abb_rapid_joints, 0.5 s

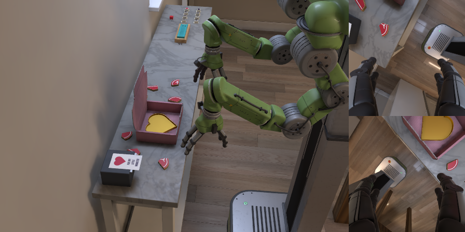R joints -13 -46 91 75 112 164 167, 381 -106 203, 0 10 -99, 71 -70 -7, 126, tips 18 -74 147, 18 74 147, -18 74 147, -18 -74 147. L joints 8 -38 66 95 111 163 126, 391 226 172, 11 -4 -99, -90 -43 -8, 126, tips 18 74 147, 18 -74 147, -18 -74 147, -18 74 147. Torso joints 801. Base. Camera 395 1256 1154, 8 -77 -64, -100 -10 0
T_ROB_R: MoveAbsJ [-12.9,-46.2,90.5,75.2,112.0,163.9,166.6], vmax, fine, tool0;
T_ROB_R: g_MoveTo 126.1;
T_ROB_R: Set_thumb [18.4,-73.8,146.7];
T_ROB_R: Set_index [18.4,73.6,146.7];
T_ROB_R: Set_middle [-18.4,73.6,146.7];
T_ROB_R: Set_ring [-18.4,-73.7,146.7];
T_ROB_L: MoveAbsJ [8.3,-37.5,66.0,95.3,110.6,162.8,125.5], vmax, fine, tool0;
T_ROB_L: g_MoveTo 126.1;
T_ROB_L: Set_thumb [18.4,74.0,146.6];
T_ROB_L: Set_index [18.4,-74.1,146.5];
T_ROB_L: Set_middle [-18.4,-74.1,146.5];
T_ROB_L: Set_ring [-18.4,74.1,146.5];
Set_torso [800.9];
Set_base [0.0,0.0,0.0];

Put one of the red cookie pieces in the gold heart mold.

T_ROB_R: MoveAbsJ [-13.6,-47.2,90.8,76.2,111.6,164.1,167.1], vmax, fine, tool0;
T_ROB_L: MoveAbsJ [9.0,-38.4,66.1,96.1,110.9,162.7,125.1], vmax, fine, tool0;
Set_base [73.9,-55.9,0.0];
